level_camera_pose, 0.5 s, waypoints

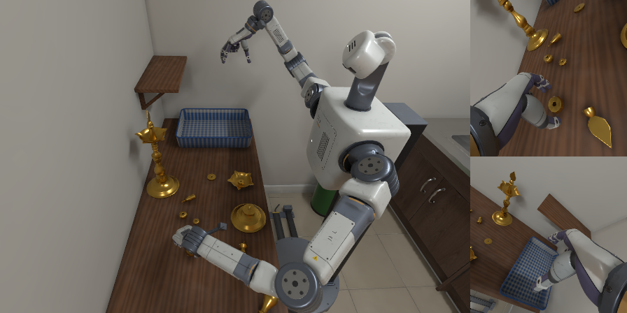R 20 400 1158, 0 100 0, -100 0 -6, 96, tips 15 -12 123, 24 105 124, 6 106 125, -10 40 66, -21 39 60. L -134 879 507, 0 100 0, 55 0 -84, 68, tips 15 -5 124, 24 -88 125, 6 -88 125, -10 -41 66, -21 -39 60. Base. Camera 1721, 2 64 76, 100 -4 0
R505600539500600500400500494096t500500500i500500500m500500500r500500500l500500500 L467720377500600500555500416068t500500500i500500500m500500500r500500500l500500500 B500500500

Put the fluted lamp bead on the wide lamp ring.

L466726376500600500555500416068i500499500l501500500
